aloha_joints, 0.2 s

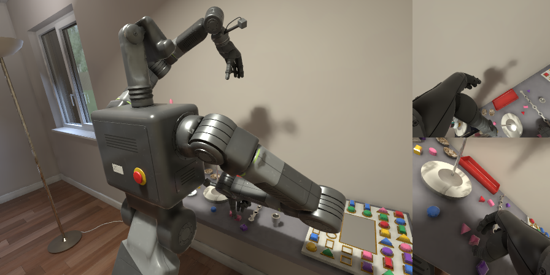R joints 34 46 -86 132 -1 -84 85, 285 -122 36, 0 0 -100, 100 7 0, 33, tips 15 23 124, 24 71 125, 6 71 125, -10 40 66, -22 39 60. L joints 128 4 -77 75 88 -103 72, 420 -66 591, 0 0 -100, -100 0 0, 96, tips 15 12 123, 21 -106 124, 4 -106 125, -13 -107 122, -28 -104 102. Torso joints 377. Base. Camera -379 -496 608, 76 58 -29, 58 -81 -9
[2.238, 0.062, -1.338, 1.313, 1.530, -1.803, 1.249, 1.00, 0.015, 0.012, 0.123, 0.021, -0.106, 0.124, 0.004, -0.106, 0.125, -0.013, -0.107, 0.122, -0.028, -0.104, 0.102, 0.586, 0.796, -1.508, 2.300, -0.018, -1.462, 1.477, 0.34, 0.015, 0.023, 0.124, 0.024, 0.071, 0.125, 0.006, 0.071, 0.125, -0.010, 0.040, 0.066, -0.022, 0.039, 0.060, 0.377, 0.000, 0.000, 0.000]

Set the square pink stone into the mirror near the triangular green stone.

[2.238, 0.061, -1.338, 1.312, 1.529, -1.803, 1.249, 1.00, 0.015, 0.012, 0.123, 0.021, -0.106, 0.124, 0.004, -0.106, 0.125, -0.013, -0.107, 0.122, -0.028, -0.104, 0.102, 0.568, 0.795, -1.518, 2.270, -0.042, -1.429, 1.482, 0.34, 0.016, 0.023, 0.124, 0.024, 0.070, 0.125, 0.006, 0.071, 0.125, -0.010, 0.040, 0.065, -0.021, 0.039, 0.059, 0.377, 0.000, 0.000, 0.000]
